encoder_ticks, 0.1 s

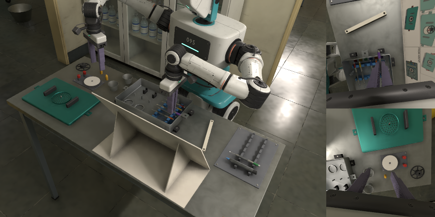R joints 131 51 -120 97 -65 91 -134, 456 -294 985, 0 0 -100, -12 -99 0, 70. L joints 98 36 -80 110 -78 102 -4, 401 133 946, -1 1 -100, 98 19 -1, 6. Torso joints 278. Base. Camera 1078 686 1714, -56 -50 -66, -70 72 5
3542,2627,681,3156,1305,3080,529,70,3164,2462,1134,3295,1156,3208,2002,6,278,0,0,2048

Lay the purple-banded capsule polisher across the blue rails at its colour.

3542,2627,681,3156,1306,3080,529,70,3131,2393,1109,3258,1107,3168,2024,0,278,0,0,2048
